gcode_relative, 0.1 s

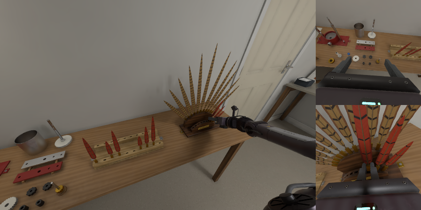R 579 -588 95, 86 17 -48, -1 -94 -34, 11. L 387 417 327, 71 0 -71, 0 -100 0, 100. Base. Head -20 35. Camera 136 -31 646, 77 -28 -58, -34 -94 0

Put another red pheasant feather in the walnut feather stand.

T1 G91 G1 X0.6 Y0.3 Z-1.4 A0.0 B0.0 C0.0 S7.1
